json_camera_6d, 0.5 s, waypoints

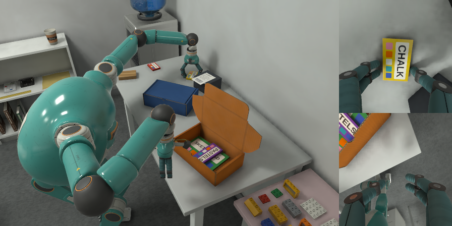R -9 193 945, 4 79 62, -1 62 -79, 42, tips 0 -30 146, 12 29 147, -12 29 146. L 135 -229 1645, 4 78 62, 94 18 -28, 64, tips 0 40 145, 12 -42 147, -12 -41 146. Base. Camera 855, -4 -79 -62
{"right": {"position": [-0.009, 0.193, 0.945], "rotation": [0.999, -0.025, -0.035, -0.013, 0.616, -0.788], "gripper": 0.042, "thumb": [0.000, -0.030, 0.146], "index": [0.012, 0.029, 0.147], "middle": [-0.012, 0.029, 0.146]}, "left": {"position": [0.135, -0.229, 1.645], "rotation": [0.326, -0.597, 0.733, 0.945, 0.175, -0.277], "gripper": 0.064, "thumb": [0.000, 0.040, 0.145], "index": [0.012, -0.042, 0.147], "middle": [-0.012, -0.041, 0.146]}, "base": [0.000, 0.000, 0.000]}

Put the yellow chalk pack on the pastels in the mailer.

{"right": {"position": [-0.009, 0.193, 0.945], "rotation": [0.999, -0.022, -0.033, -0.012, 0.621, -0.783], "gripper": 0.042, "thumb": [0.000, -0.030, 0.145], "index": [0.012, 0.029, 0.146], "middle": [-0.012, 0.029, 0.146]}, "left": {"position": [0.136, -0.233, 1.641], "rotation": [0.328, -0.596, 0.733, 0.944, 0.176, -0.280], "gripper": 0.036, "thumb": [0.000, 0.020, 0.142], "index": [0.012, -0.023, 0.144], "middle": [-0.012, -0.021, 0.144]}, "base": [0.000, 0.000, 0.000]}
